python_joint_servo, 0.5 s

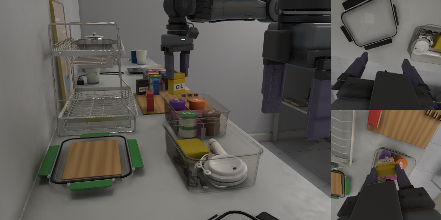R joints 2 0 -11 93 -6 -96 80, 436 -162 157, 0 -1 -100, -89 -45 0, 49. L joints 3 3 20 98 8 -102 -29, 419 409 197, 0 0 -100, 0 -100 0, 94. Torso joints 757. Base. Camera 674 758 324, -20 -93 -29, -98 21 0
right.servo_j([0.036, -0.008, -0.193, 1.630, -0.108, -1.669, 1.403])
right.gripper.move(0.049)
left.servo_j([0.049, 0.051, 0.354, 1.709, 0.148, -1.775, -0.502])
left.gripper.move(0.094)
torso.move(0.757)
base.move(0.000, 0.000, 0.000)

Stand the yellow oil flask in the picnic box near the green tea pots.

right.servo_j([0.112, -0.032, -0.461, 1.539, 0.180, -1.661, 1.856])
right.gripper.move(0.044)
left.servo_j([0.048, 0.049, 0.354, 1.710, 0.148, -1.775, -0.502])
